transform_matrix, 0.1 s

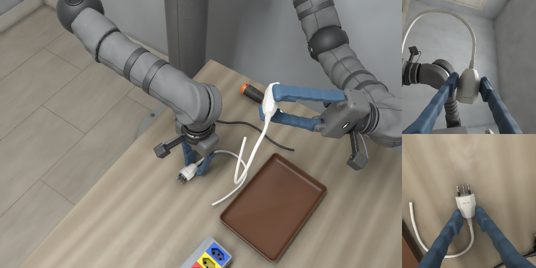R 584 82 16, 0 0 -100, -65 -76 0, 25. L 615 221 322, 9 -97 24, -2 24 97, 41. Camera 1017 109 819, -55 -2 -84, -8 100 2
right matrix: 0.759 -0.651 -0.002 0.584 -0.651 -0.759 0.001 0.082 -0.002 0.001 -1.000 0.016; gripper: 0.025
left matrix: 0.995 -0.023 0.094 0.615 0.097 0.240 -0.966 0.221 -0.001 0.971 0.241 0.322; gripper: 0.041

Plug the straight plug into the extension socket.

right matrix: 0.760 -0.650 -0.002 0.584 -0.650 -0.760 0.003 0.082 -0.004 -0.001 -1.000 0.019; gripper: 0.000
left matrix: 0.995 -0.022 0.094 0.615 0.097 0.232 -0.968 0.222 0.000 0.973 0.233 0.322; gripper: 0.031
